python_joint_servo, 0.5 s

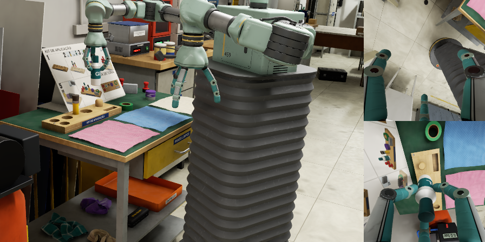R joints 114 81 -114 94 -122 109 77, 403 -546 1010, -1 0 -100, 18 98 0, 36, tips 0 -23 146, 24 14 146, -23 13 146. L joints 95 42 -81 120 -123 122 -54, 417 176 1065, 0 0 -100, 0 -100 0, 142, tips 0 82 147, 71 -41 147, -71 -41 147. Torso joints 401. Base. Camera 1109 1166 1382, -54 -79 -31, -84 54 6
right.servo_j([1.984, 1.414, -1.981, 1.638, -2.122, 1.906, 1.346])
right.gripper.move(0.036)
right.move_thumb(0.000, -0.023, 0.146)
right.move_index(0.024, 0.014, 0.146)
right.move_middle(-0.023, 0.013, 0.146)
left.servo_j([1.657, 0.736, -1.414, 2.089, -2.147, 2.137, -0.938])
left.gripper.move(0.142)
left.move_thumb(0.000, 0.082, 0.147)
left.move_index(0.071, -0.041, 0.147)
left.move_middle(-0.071, -0.041, 0.147)
torso.move(0.401)
base.move(0.000, 0.000, 0.000)

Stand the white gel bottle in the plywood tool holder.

right.servo_j([1.874, 1.143, -1.940, 1.426, -2.001, 1.802, 1.442])
right.gripper.move(0.021)
right.move_thumb(0.000, -0.013, 0.142)
right.move_index(0.012, 0.006, 0.141)
right.move_middle(-0.011, 0.006, 0.140)
left.servo_j([1.657, 0.736, -1.412, 2.091, -2.147, 2.138, -0.937])
